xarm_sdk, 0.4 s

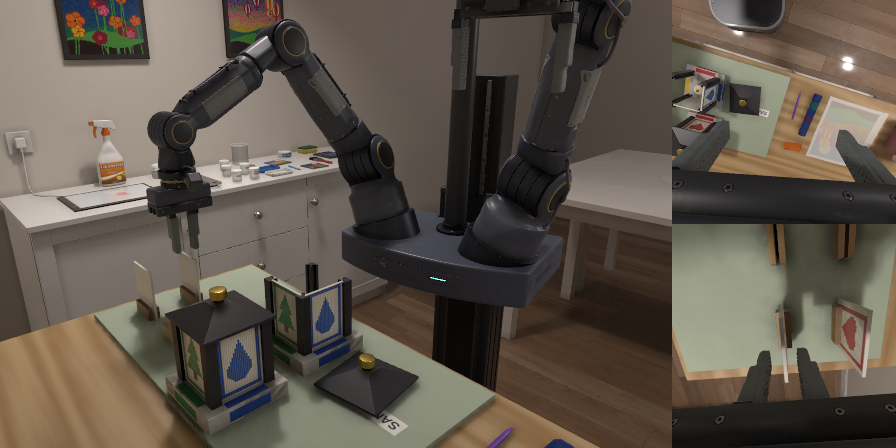R 522 -322 130, 0 0 -100, 98 -20 0, 26. L 455 265 448, 0 0 -100, 0 100 0, 110. Base. Camera 1089 487 479, -75 -58 -31, -60 80 -1
right.set_servo_cartesian([522.0, -321.8, 130.2, -179.7, -0.1, 78.5])
right.set_gripper_position(201)
left.set_servo_cartesian([455.2, 265.4, 448.2, -180.0, -0.1, 180.0])
left.set_gripper_position(850)
base.move(0.0, 0.0, 0.0)

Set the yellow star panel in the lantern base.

right.set_servo_cartesian([522.2, -321.2, 123.3, -179.8, 0.0, 78.5])
base.move(0.1, 0.0, 0.0)
